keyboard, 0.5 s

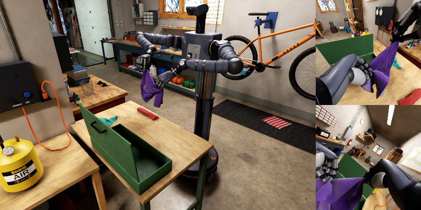R -108 399 1301, -16 82 -55, -36 -57 -74, 0, tips 15 42 125, 22 51 126, 4 50 125, -13 47 122, -28 49 109. L -6 488 1240, -38 82 43, 79 5 61, 0, tips 16 -47 121, 21 -59 125, 4 -56 125, -13 -54 121, -28 -57 109. Base. Camera 926, -1 46 89, 100 2 0

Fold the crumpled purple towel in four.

L> z27 thumb -2 25 6 index 1 -15 3 middle 0 -11 2 ring 0 -9 0 little 1 -9 0
